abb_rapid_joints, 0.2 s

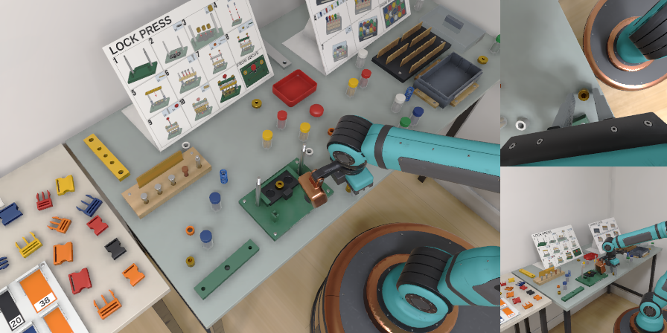R joints 4 -26 139 -11 73 -55, 342 -61 25, -12 -17 -98, -82 57 0, 33. Camera 304 525 949, 26 -47 -84, -88 -48 0
MoveAbsJ [4.1,-25.6,138.6,-10.9,73.3,-55.4], vmax, fine, tool0;
g_MoveTo 33.4;

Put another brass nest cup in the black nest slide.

g_MoveTo 0.4;
